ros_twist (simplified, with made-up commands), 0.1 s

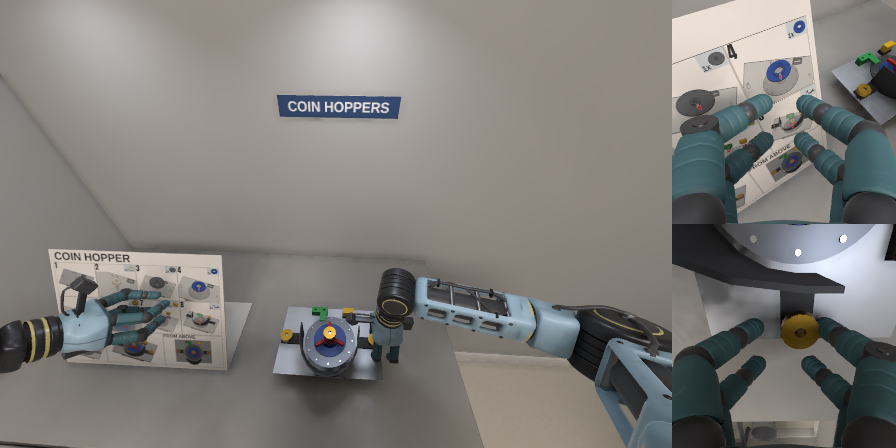R 390 -146 69, 1 1 -100, 99 -16 1, 39, tips 19 -23 131, 19 32 132, -19 23 131, -19 -24 132. L 443 332 228, 62 -53 -57, -64 -76 0, 18, tips 18 17 130, 19 -17 131, -19 -17 131, -19 17 131. Base. Camera 140 -6 665, 77 -9 -63, -11 -99 0

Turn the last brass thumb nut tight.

right_twist: {linear: {x: 0.108, y: -0.013, z: 0.000}, angular: {x: 0.00, y: 0.00, z: 0.00}}
right_gripper: {position: 0.031}
right_thumb: {thumb_x: 0.000, thumb_y: 0.000, thumb_z: 0.000}
right_index: {index_x: 0.000, index_y: 0.000, index_z: 0.000}
right_middle: {middle_x: 0.000, middle_y: 0.000, middle_z: 0.000}
right_ring: {ring_x: 0.000, ring_y: 0.000, ring_z: 0.000}
left_twist: {linear: {x: -0.004, y: -0.005, z: 0.003}, angular: {x: 0.00, y: 0.00, z: 0.00}}
left_gripper: {position: 0.018}
left_thumb: {thumb_x: 0.000, thumb_y: 0.000, thumb_z: 0.000}
left_index: {index_x: 0.000, index_y: 0.000, index_z: 0.000}
left_middle: {middle_x: 0.000, middle_y: 0.000, middle_z: 0.000}
left_ring: {ring_x: 0.000, ring_y: 0.000, ring_z: 0.000}
cmd_vel: {linear: {x: 0.000, y: 0.000}, angular: {z: 0.00}}
